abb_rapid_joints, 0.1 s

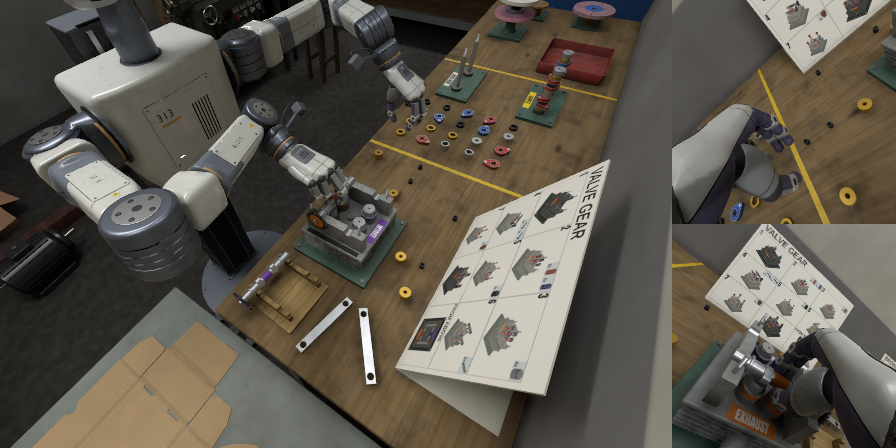R joints 98 5 -97 122 38 -105 111, 456 79 127, 38 2 -92, 92 4 38, 12, tips 15 34 124, 23 61 125, 7 61 126, -10 40 59, -21 40 53. L joints 91 92 -80 128 74 -69 39, 448 381 137, 0 0 -100, -100 -1 0, 33, tips 15 -23 125, 24 -71 126, 6 -70 125, -10 -40 66, -22 -39 60. Torso joints 627. Camera 766 -271 657, -40 44 -80, 80 60 -6
T_ROB_R: MoveAbsJ [97.6,5.2,-97.3,122.2,38.1,-104.9,110.8], vmax, fine, tool0;
T_ROB_R: g_MoveTo 12.0;
T_ROB_R: Set_thumb [14.9,34.1,124.4];
T_ROB_R: Set_index [23.4,61.1,125.1];
T_ROB_R: Set_middle [6.6,61.1,125.5];
T_ROB_R: Set_ring [-9.5,40.2,58.5];
T_ROB_R: Set_little [-21.0,39.7,53.1];
T_ROB_L: MoveAbsJ [91.2,92.1,-80.0,127.8,74.1,-69.3,39.1], vmax, fine, tool0;
T_ROB_L: g_MoveTo 32.9;
T_ROB_L: Set_thumb [14.6,-22.8,124.6];
T_ROB_L: Set_index [23.9,-71.0,125.9];
T_ROB_L: Set_middle [6.4,-70.3,125.4];
T_ROB_L: Set_ring [-9.9,-39.9,65.9];
T_ROB_L: Set_little [-21.6,-39.1,59.5];
Set_torso [626.7];

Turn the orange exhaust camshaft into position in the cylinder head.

T_ROB_R: MoveAbsJ [96.7,6.8,-92.9,119.2,45.4,-102.0,106.0], vmax, fine, tool0;
T_ROB_R: g_MoveTo 0.0;
T_ROB_R: Set_thumb [16.0,48.9,119.7];
T_ROB_R: Set_index [22.5,54.3,123.0];
T_ROB_R: Set_middle [6.0,53.4,122.5];
T_ROB_R: Set_ring [-9.6,41.0,56.8];
T_ROB_R: Set_little [-20.5,40.2,52.0];
T_ROB_L: g_MoveTo 33.0;
T_ROB_L: Set_thumb [14.7,-22.7,124.6];
T_ROB_L: Set_index [23.9,-70.8,125.8];
T_ROB_L: Set_middle [6.4,-70.1,125.4];
T_ROB_L: Set_ring [-10.0,-40.3,65.5];
T_ROB_L: Set_little [-21.0,-39.3,58.9];
